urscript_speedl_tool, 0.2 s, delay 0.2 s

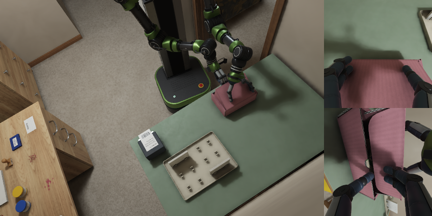R 125 1238 738, 39 50 -77, 22 -87 -44, 20, tips 0 -18 145, 12 20 146, -12 20 146. L 212 1227 652, 25 83 -50, -92 4 -39, 110, tips 0 63 146, 12 -64 147, -12 -63 147. Base. Camera 2189, -17 88 44, 98 19 0

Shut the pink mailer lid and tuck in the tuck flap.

speedl(in_tool([-0.011, -0.027, -0.045, 0.00, 0.00, 0.00]), a=5) # right
rq_move(139) # right
set_thumb([0.000, 0.015, 0.002]) # right
set_index([0.000, 0.005, 0.001]) # right
set_middle([0.000, 0.005, 0.002]) # right
speedl(in_tool([-0.017, 0.000, 0.007, -0.01, 0.17, -0.02]), a=5) # left
rq_move(29) # left
set_thumb([0.000, 0.000, 0.000]) # left
set_index([0.000, 0.000, 0.000]) # left
set_middle([0.000, 0.000, 0.000]) # left
set_base([0.000, 0.000, 0.00])
